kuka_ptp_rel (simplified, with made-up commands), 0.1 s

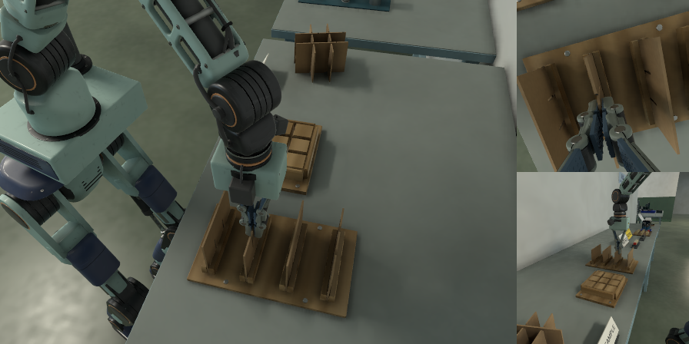R joints -12 27 -23 103 13 52 60, 509 -43 90, 0 1 -100, 97 24 1, 2. Torso joints 356. Camera 722 -378 697, -33 55 -76, 88 48 -3

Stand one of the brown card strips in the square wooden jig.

PTP_REL {A1 -0.28, A2 -1.06, A3 -0.33, A4 -0.50, A5 -0.53, A6 1.45, A7 0.44}
GRIP(0.0)
